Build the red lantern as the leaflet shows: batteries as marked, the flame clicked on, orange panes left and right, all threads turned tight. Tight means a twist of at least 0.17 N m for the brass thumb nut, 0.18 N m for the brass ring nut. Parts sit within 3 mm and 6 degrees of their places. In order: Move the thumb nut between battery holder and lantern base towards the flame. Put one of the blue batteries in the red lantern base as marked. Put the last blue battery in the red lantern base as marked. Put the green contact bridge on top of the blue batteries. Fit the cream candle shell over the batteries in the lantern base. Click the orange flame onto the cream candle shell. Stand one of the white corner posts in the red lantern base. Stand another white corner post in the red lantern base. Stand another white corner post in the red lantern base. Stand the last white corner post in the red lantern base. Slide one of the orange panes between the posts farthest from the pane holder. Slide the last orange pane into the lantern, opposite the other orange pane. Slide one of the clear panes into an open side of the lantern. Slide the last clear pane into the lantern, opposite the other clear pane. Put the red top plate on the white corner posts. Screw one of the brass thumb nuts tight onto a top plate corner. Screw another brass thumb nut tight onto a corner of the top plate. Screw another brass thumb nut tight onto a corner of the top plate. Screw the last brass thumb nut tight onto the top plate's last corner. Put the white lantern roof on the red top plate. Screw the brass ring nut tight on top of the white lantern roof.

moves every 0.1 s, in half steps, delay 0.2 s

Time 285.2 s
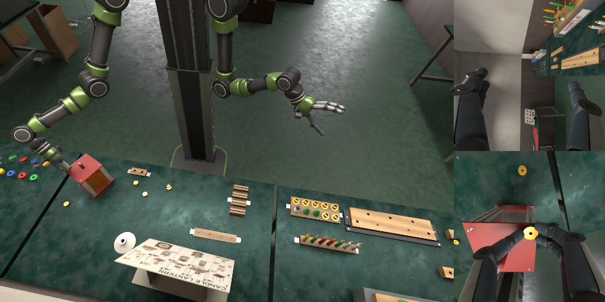C554 R312745403500600501415499553016t500483645i512517646m488516647e359668467 L607664410580514441489599509126t500575645i512426647m488426647e506682487

R500496500496630501500
R499496502496624501500
R499496502496590501500
hold
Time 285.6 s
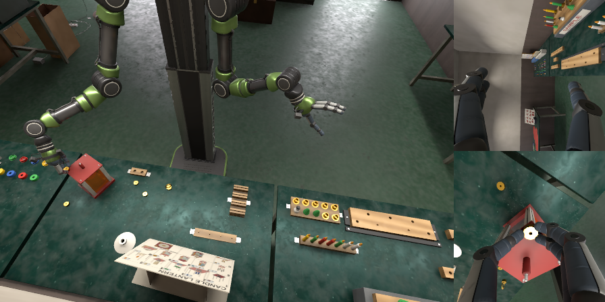C554 R312745403500600502469499595016t500483645i512516646m488516647e368675476 L607664410580514441489599509126t500575645i512426647m488426647e506682487

hold
hold
hold
hold
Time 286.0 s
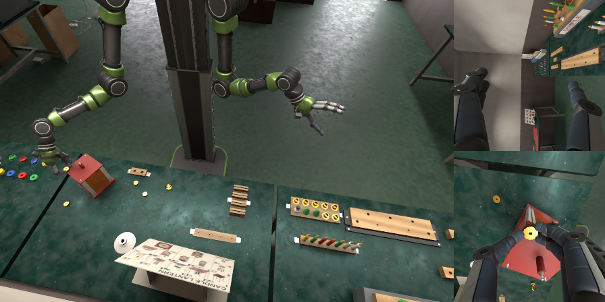C554 R312745403501600500498500600016t500483645i512516646m488516647e373677479 L607664410580514441489599509126t500575645i512426647m488426647e506682487

Rt500506498i500496499m500495498
R501496502499492502500t500502499i500499499m500498499
R501496502499456502500t500499500i500501500m500501500
R501496502499414502500t500498500i500502500m500502500
R501494502499380502500t500497500i500503500m500504500
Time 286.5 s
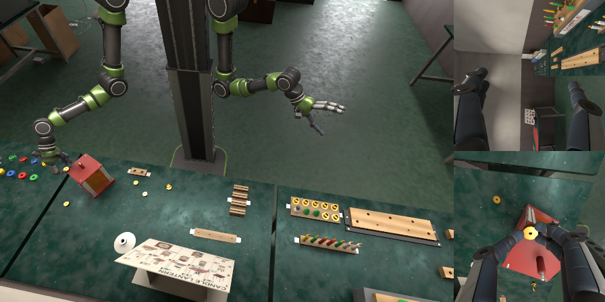C554 R312745403501600500498500600016t500482645i512517646m488516647e373677480 L607664410580514441489599509126t500575645i512426647m488426647e506682487

R499496502498362499500t500496500i500505500m500505500
R499496502498356499500t500496500i500504500m500505500
R500496500499354498500
R502494501499352498500
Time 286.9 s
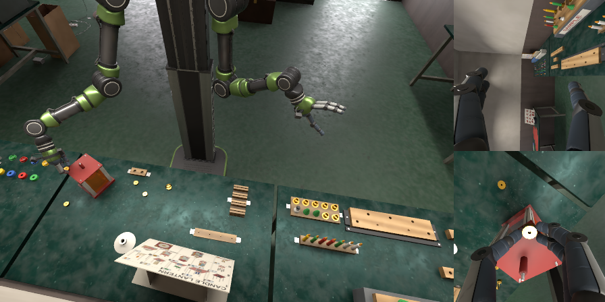C554 R312745403499600501447499585023t500479646i512520646m488519647e367674475 L607664411580514441489599509126t500575645i512426647m488426647e506682487

R502494501501352498500
R503494503501352498500
R503494503502354499500
R503494503502354499500
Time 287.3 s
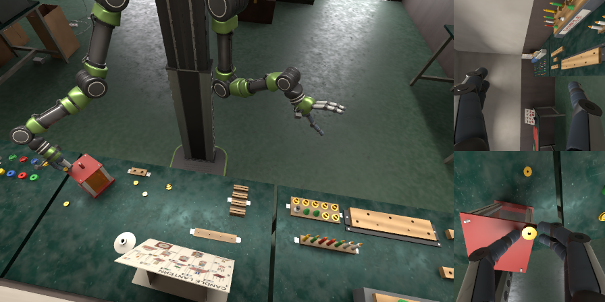C554 R312745403498600499402499521029t500476646i512522646m488522647e357666464 L607664410580514441489599509126t500575645i512426647m488426647e506682487

R503496503502354499500
R503496503502352499500
R501496502504352501500
R501496502504352501500
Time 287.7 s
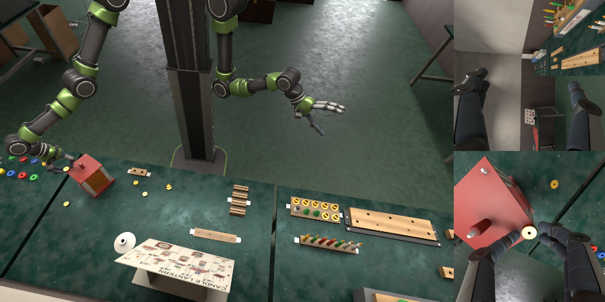C554 R312745403499600499412498453029t500476646i512522646m488522647e352658454 L607664410580514441489599509126t500575645i512426647m488426647e506682487

R499496502503352503500
R499498502501352502500
R499498504501352502500
R499498504501352502500
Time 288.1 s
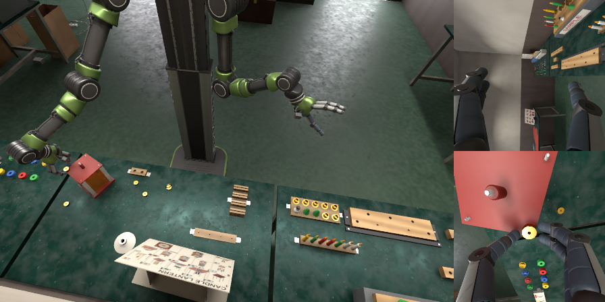C554 R312745403500600499482499402029t500476646i512522646m488522647e358660452 L607664410580514441489599509126t500575645i512426647m488426647e506682487

R499498504501352502500
R499498502501352504500
R499498502501352504500
R499500502499352504500
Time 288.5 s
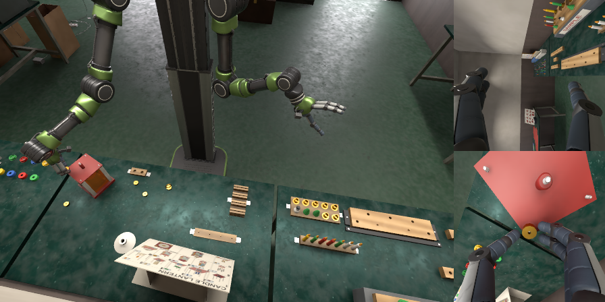C554 R312745403501600499558499419029t500476646i512522646m488522647e368668459 L607664410580514441489599509126t500575645i512426647m488426647e506682487

R499500502499352504500
R500500500497352503500
R498498499497360503500
R496496499495398505500
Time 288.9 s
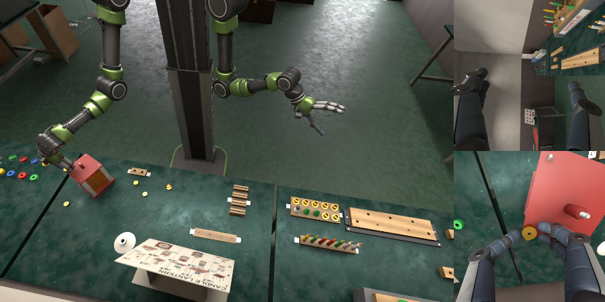C554 R312745403502600501599498485029t500476646i512522646m488522647e376676471 L607664410580514441489599509126t500575645i512426647m488426647e506682487

R496496499495440505500
hold
hold
hold
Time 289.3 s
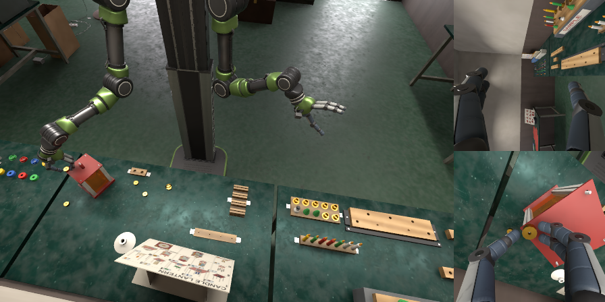C554 R312745403500600501590499543029t500476646i512522646m488522647e379678479 L607664411580514441489599509126t500575645i512426647m488426647e506682487

hold
Rt500504500i500497500m500496500
Rt500505500i500496500m500495500
Rt500505500i500496500m500495500
R500498500501508498500t500505500i500496500m500495500
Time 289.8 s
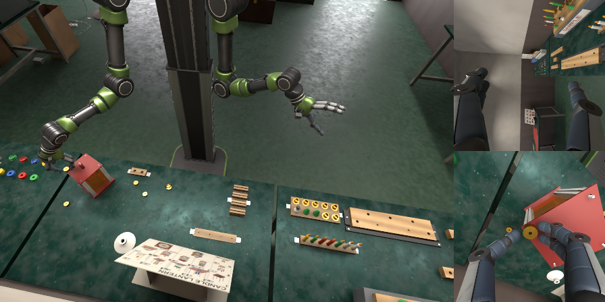C554 R312745403499600500587501549028t500477646i512522646m488522647e380679480 L607664410580514441489599509126t500575645i512426647m488426647e506682487

R499498502501540498500t500505500i500496500m500495500
R499498502501578498500t500501500i500496500m500495500
R499498504500606500500t500502499i500499500m500498499
R499498504499622502500t500506497i500498499m500497498
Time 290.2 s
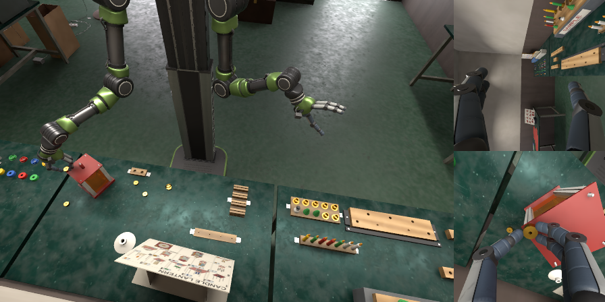C554 R312745403500600500590500544018t500482646i512518646m488517647e379678479 L607664410580514441489599509126t500575645i512426647m488426647e506682487

R497498503499626502500t500510496i500497498m500495497
R499498504501630502500t500510496i500496498m500494498
R499498504502630501500t500509497
R501496504502630501500
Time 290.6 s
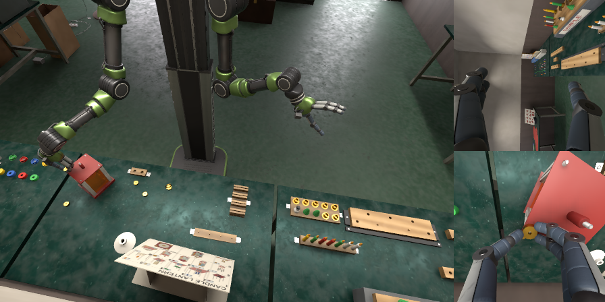C554 R312745403501600499600499494017t500482645i512516646m488516646e376676472 L607664410580514441489599509126t500575645i512426647m488426647e506682487

R501496504502630501500
R501496502502628501500m500493498
R503496503502628501500
R503496503501628498500
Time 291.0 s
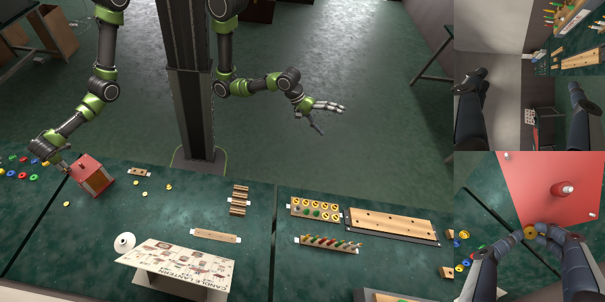C554 R312745404500600499566499425016t500483645i512516646m488516647e369670461 L607664410580514441489599509126t500575645i512426647m488426647e506682487

R503496503501630498500
R503496503501630498500
R503496503501630498500
R504496501501628498500
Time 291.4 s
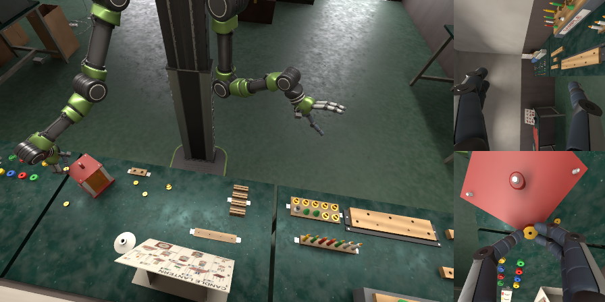C554 R312745404499600499501499400016t500483645i512516646m488516647e361662453 L607664410580514441489599509126t500575645i512426647m488426647e506682487

R504496501501628498500t500505498i500498499m500496498
R504496501501630498500
R502496501501630498500m500495498
R502498501499630498500i500498500
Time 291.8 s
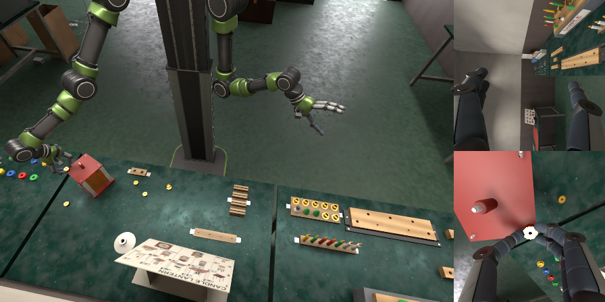C554 R312745404499600499436499423016t500483645i512516646m488516647e354657452 L607664410580514441489599509126t500575645i512426647m488426647e506682487

R502498499499630498500
R502498499499630498500
R502498499498628499500
R502498501498628499500
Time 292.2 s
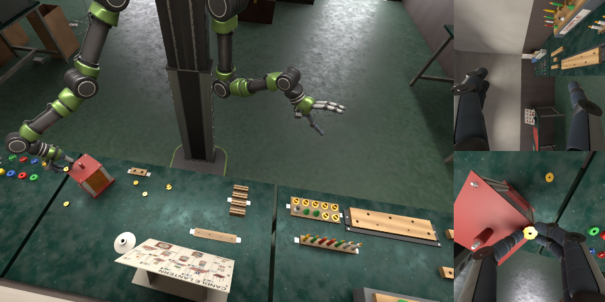C554 R312745403499600500402499483016t500483645i512516646m488516646e353661458 L607664411580514441489599509126t500575645i512426647m488426647e506682487

R502498499498630499500
R501498498498630499500
R500498500498630499500
R500498500496628499500t500506499i500497499m500494498
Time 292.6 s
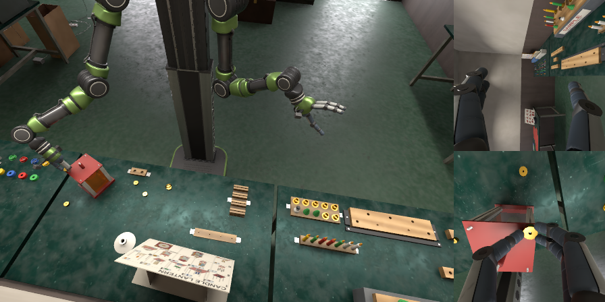C554 R312745403499600501414499550016t500483645i512516646m488516646e360669468 L607664411580514441489599509126t500575645i512426647m488426647e506682487

R500498500496628499500t500505499m500495498
R500498500496622499500
R500498500498590501500m500494498
R500498500498552501500
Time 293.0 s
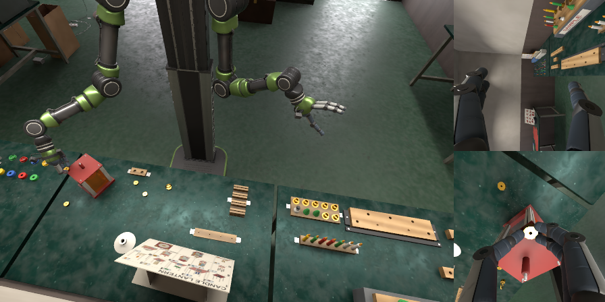C554 R312745403500600501459499591016t500483645i512516646m488516646e369675476 L607664410580514441489599509126t500575645i512426647m488426647e506682487

hold
hold
hold
Rt500503499m500495499
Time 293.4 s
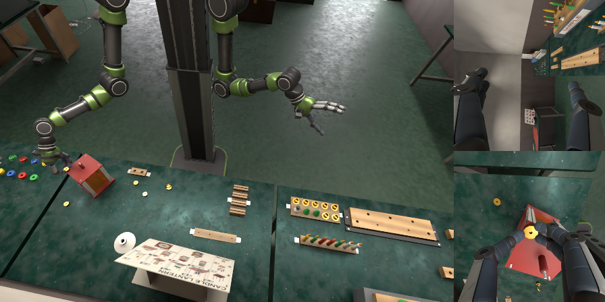C554 R312745403500600500505500600015t500484645i512516646m488516646e374678480 L607664410580514441489599509126t500575645i512426647m488426647e506682487

Rt500502499i500498499m500496499
R501500502t500501500i500499500m500499500
R501500504500492500500t500499500i500501500m500501500
R503500505500456500500t500498500i500502500m500502500
R503498505501414498500t500496500i500504500m500504500
R501498504500380500500t500496500i500505500m500505500
